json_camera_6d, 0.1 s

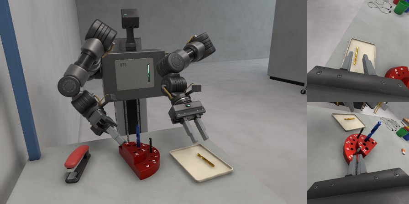R -107 132 719, 70 62 -35, -19 -30 -93, 5. L 145 112 673, 35 81 -47, -90 15 -40, 30. Camera 1230, -4 -96 -29
{"right": {"position": [-0.107, 0.132, 0.719], "rotation": [0.683, -0.724, 0.094, -0.192, -0.302, -0.934], "gripper": 0.005}, "left": {"position": [0.145, 0.112, 0.673], "rotation": [0.252, -0.567, -0.784, -0.903, 0.154, -0.401], "gripper": 0.030}}

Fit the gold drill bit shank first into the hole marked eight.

{"right": {"position": [-0.106, 0.138, 0.720], "rotation": [0.689, -0.719, 0.091, -0.187, -0.298, -0.936], "gripper": 0.008}, "left": {"position": [0.146, 0.114, 0.672], "rotation": [0.252, -0.566, -0.785, -0.903, 0.154, -0.401], "gripper": 0.030}}
